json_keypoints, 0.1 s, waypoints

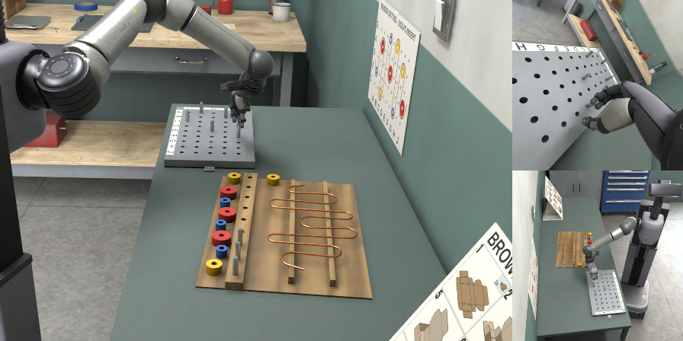R 520 -345 88, 0 0 -100, 78 63 0, 24, tips 13 21 105, 20 58 105, 5 58 105, -8 34 55. Base. Camera -938 -889 689, 86 29 -43, 34 -94 4
{"arm": {"points": [520.1, -345.0, 207.7, 503.2, -358.8, 87.7, 537.8, -330.9, 87.8], "thumb": [12.5, 20.7, 104.6], "index": [19.8, 57.9, 105.1], "middle": [5.2, 57.7, 105.1], "ring": [-8.2, 33.5, 54.9]}, "base": [0.0, 0.0, 0.000]}

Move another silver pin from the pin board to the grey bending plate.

{"arm": {"points": [416.5, -382.5, 207.7, 399.4, -396.4, 87.6, 434.5, -367.7, 87.9], "thumb": [12.5, 20.8, 104.6], "index": [19.9, 58.0, 105.7], "middle": [5.1, 57.8, 105.1], "ring": [-8.2, 33.5, 55.0]}, "base": [0.0, 0.1, 0.000]}
